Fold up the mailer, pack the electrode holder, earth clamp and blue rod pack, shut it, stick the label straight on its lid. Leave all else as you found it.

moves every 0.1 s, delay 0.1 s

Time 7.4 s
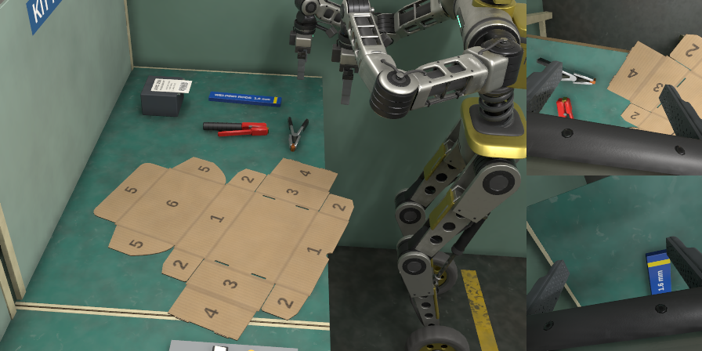C537 R538731698500600500488500401110e603703716 L561699608500600500488500401110e575660539

hold
B500500502
B499500508
B499500517
B498500526
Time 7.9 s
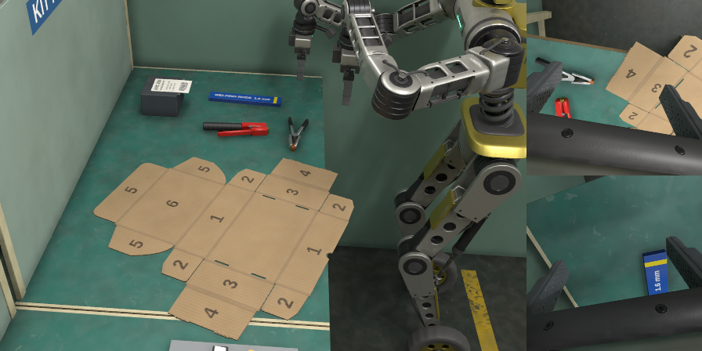C537 R537731695500600500490500400110e601703714 L562699605500600500490500400110e577660537

R500500499 L500500499 B497500534
R500500499 B496500542
B496500549
B496500556
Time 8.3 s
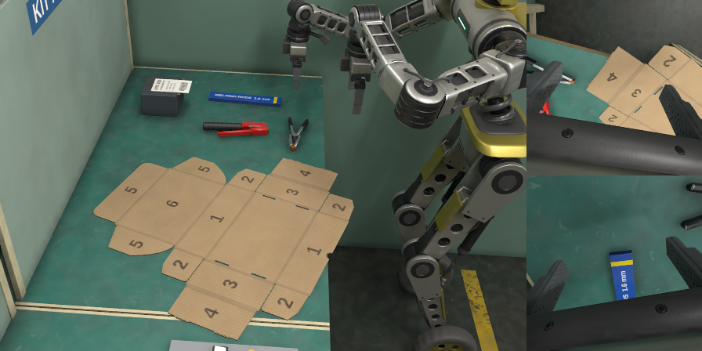C537 R532731681500600500501500400110e595703709 L566699595500600500501500400110e587660530

R499500499 B495499562
B494499567
L501500500 B494500571
B494500575
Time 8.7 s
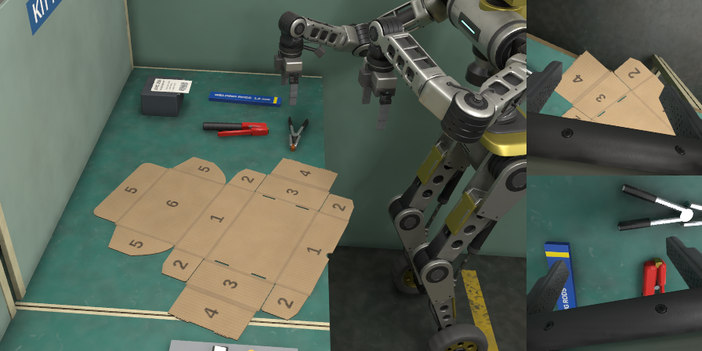C537 R526731655500600500520500402110e583703695 L576699577500600500520500402110e608660518

L500500499 B494500578
B494499579
B494499580
B493499581
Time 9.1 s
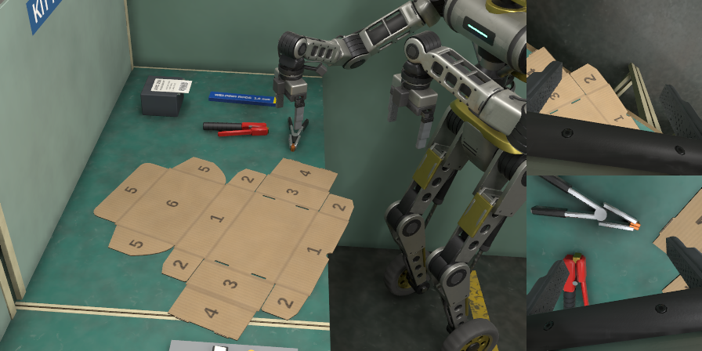C537 R526731623500600500543500410110e572703675 L594699559500600500543500410110e639660509

B493500580
B494500578
B494500576
B494499572
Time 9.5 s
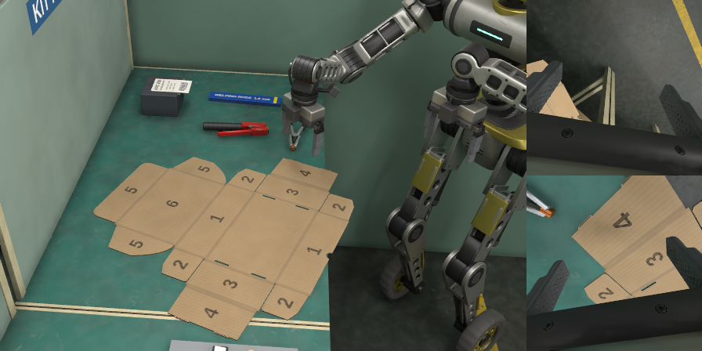C537 R534731590500600500564500423110e566703652 L616699545500600500564500423110e672660507

B495499567
B495500562
B495500557
B496500550
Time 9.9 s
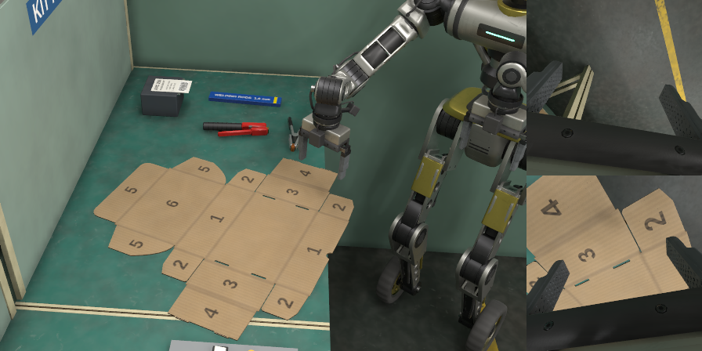C537 R547732566500600500578500437110e566703632 L636699537500600500578500437110e699660512

R500500501 B497500543
B497500535
L499500500 B498500527
R499499501 B499500518
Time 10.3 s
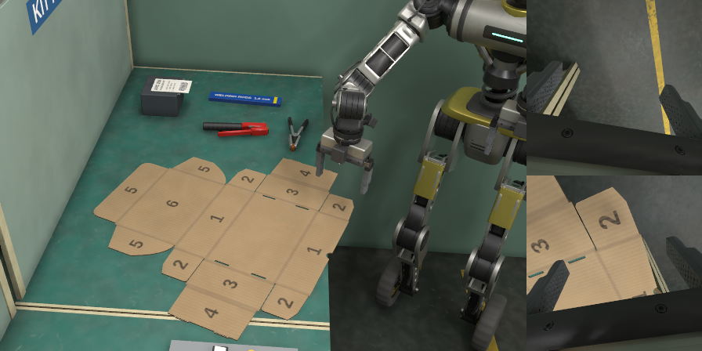C537 R557732552500600500585500447110e568703619 L649699535500600500585500447110e716660519

R499500501 B499500510
L499500500 B501500503
B508500500
B518500500
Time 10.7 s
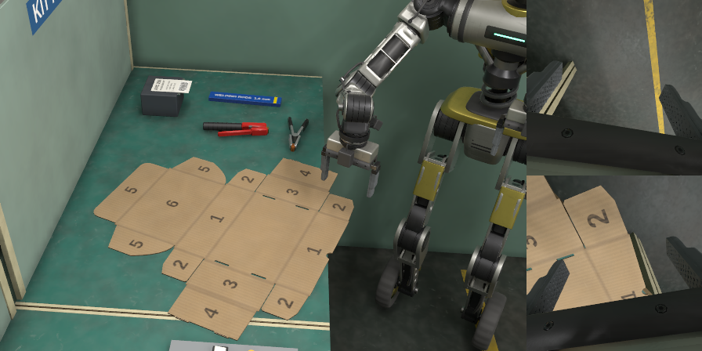C537 R559731549500600500586500450110e568703615 L651699534500600500586500450110e719660520

B528500501
R499501499 B538500502
B546500502
B552500502
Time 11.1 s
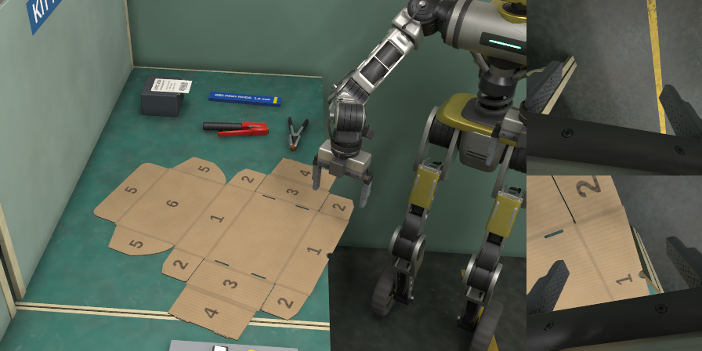C537 R553731538500600500587500450110e562703606 L644699523500600500587500450110e714660511

B558500503
B562500503
B565500503
B567500503
